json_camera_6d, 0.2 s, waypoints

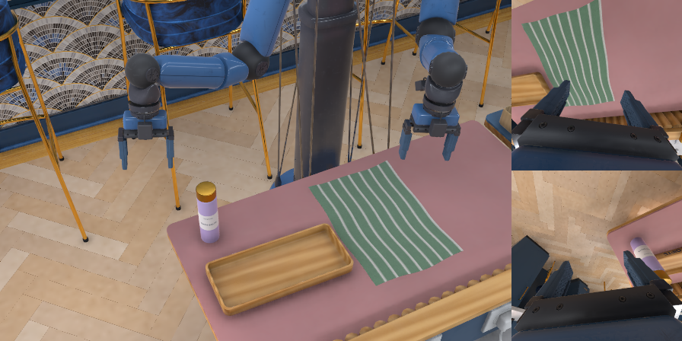R -253 -20 1482, -3 89 46, 99 -3 13, 94. L 397 -42 1489, -5 78 63, 100 3 5, 94. Base. Camera 1201, -1 -71 -70
{"right": {"position": [-0.253, -0.020, 1.482], "rotation": [-0.128, -0.463, 0.877, 0.991, -0.034, 0.127], "gripper": 0.094}, "left": {"position": [0.397, -0.042, 1.489], "rotation": [-0.022, -0.629, 0.777, 0.998, 0.028, 0.051], "gripper": 0.094}, "base": [0.000, 0.000, 0.000]}

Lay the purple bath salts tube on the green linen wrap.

{"right": {"position": [-0.234, -0.030, 1.462], "rotation": [-0.035, -0.367, 0.930, 0.998, 0.041, 0.054], "gripper": 0.094}, "left": {"position": [0.398, -0.044, 1.506], "rotation": [0.115, -0.593, 0.797, 0.990, 0.135, -0.042], "gripper": 0.094}, "base": [0.000, 0.000, 0.000]}
